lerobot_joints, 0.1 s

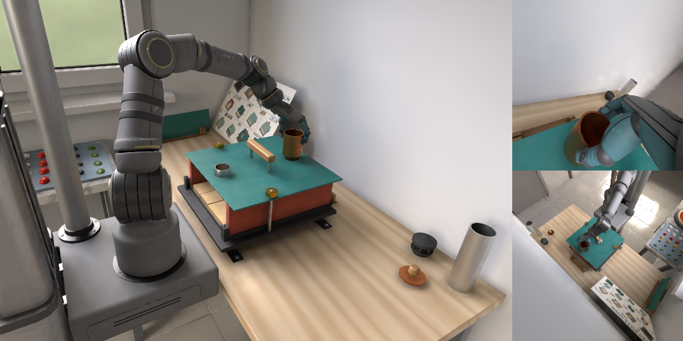R joints -72 27 -52 93 -19 55 99, 522 151 211, 21 11 -97, 50 -87 1, 51, tips 13 8 104, 18 71 105, 3 71 105. Torso joints 515. Base. Camera -42 -590 601, 45 75 -48, 87 -50 4
{"j1.pos": -71.7, "j2.pos": 27.0, "j3.pos": -52.2, "j4.pos": 92.8, "j5.pos": -18.6, "j6.pos": 55.4, "j7.pos": 99.2, "grip.pos": 63, "thumb_x.pos": 12.7, "thumb_y.pos": 7.6, "thumb_z.pos": 104.5, "index_x.pos": 17.7, "index_y.pos": 70.7, "index_z.pos": 105.5, "middle_x.pos": 3.4, "middle_y.pos": 71.0, "middle_z.pos": 105.4, "t1.pos": 515.2, "forward.pos": 0.0, "left.pos": 0.0, "turn_left.pos": 0.0}

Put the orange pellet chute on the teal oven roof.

{"j1.pos": -72.0, "j2.pos": 27.5, "j3.pos": -52.1, "j4.pos": 94.2, "j5.pos": -18.6, "j6.pos": 53.8, "j7.pos": 100.1, "grip.pos": 45, "thumb_x.pos": 13.7, "thumb_y.pos": 31.6, "thumb_z.pos": 100.5, "index_x.pos": 17.0, "index_y.pos": 55.6, "index_z.pos": 103.7, "middle_x.pos": 3.3, "middle_y.pos": 61.9, "middle_z.pos": 103.1, "t1.pos": 515.3, "forward.pos": 0.0, "left.pos": 0.2, "turn_left.pos": 0.0}
